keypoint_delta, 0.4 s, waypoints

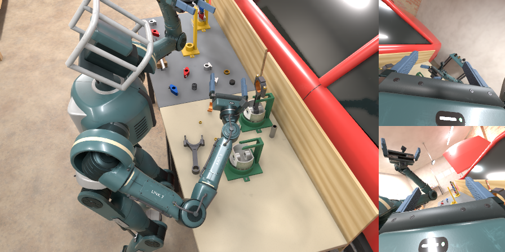R 144 789 897, 0 -33 94, 96 26 9, 110. L 47 588 1026, 74 7 -67, -60 -37 -71, 110. Base. Camera 1170, 0 76 65, 100 0 0

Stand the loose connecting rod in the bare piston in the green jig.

R479574558578550546551600462 L500500500 B500500500
